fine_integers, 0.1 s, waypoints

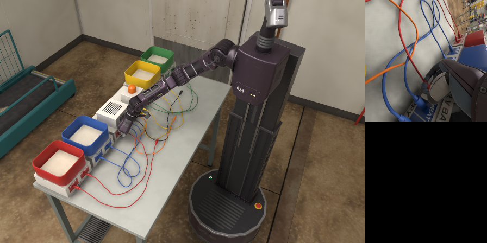R 358 -520 29, -14 -41 -90, 95 20 -25, 0, tips 16 30 90, 16 45 90, 6 37 56, -8 34 51, -17 33 45. Base. Camera 1134 374 1262, -59 -40 -70, -59 81 4
35828,-51951,2865,17842,23250,-6429,0,1625,2966,8953,1618,4467,9040,578,3706,5616,-822,3364,5099,-1716,3268,4536,0,0,0

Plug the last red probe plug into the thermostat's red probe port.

35819,-52439,2902,17918,23157,-6324,51,1663,4238,8275,1891,3292,8298,578,3706,5416,-822,3364,4899,-1716,3368,4336,5,-44,-16
